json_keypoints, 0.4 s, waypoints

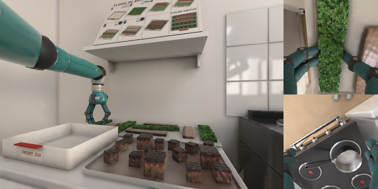R 389 -205 1169, 0 0 -100, 0 100 0, 126, tips 0 -75 146, 12 74 147, -12 74 147. L 474 686 874, 0 0 -100, 46 -89 0, 43, tips 0 30 145, 12 -30 146, -12 -30 146. Base. Head 46 0. Camera 161 65 1006, 70 72 0, 72 -70 0
{"right": {"points": [389.0, -205.1, 1288.7, 389.1, -277.8, 1168.5, 389.6, -131.7, 1169.0], "thumb": [0.0, -74.9, 145.6], "index": [11.5, 73.6, 146.7], "middle": [-11.5, 73.6, 146.7]}, "left": {"points": [474.2, 685.7, 993.9, 488.4, 658.1, 873.8, 459.5, 714.1, 874.0], "thumb": [0.0, 30.1, 144.8], "index": [11.5, -30.1, 146.4], "middle": [-11.5, -29.9, 146.4]}, "base": [0.0, 0.0, 0.000], "head": [0.801, 0.000]}

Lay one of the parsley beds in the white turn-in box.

{"right": {"points": [389.2, -205.1, 1288.7, 389.3, -277.7, 1168.5, 389.8, -131.6, 1169.0]}, "left": {"points": [471.7, 681.8, 1003.4, 479.8, 659.7, 883.3, 463.2, 704.8, 883.5], "thumb": [0.0, 22.3, 143.2], "index": [11.5, -22.1, 145.5], "middle": [-11.5, -22.9, 145.4]}, "base": [0.0, 0.1, 0.000], "head": [0.801, 0.002]}
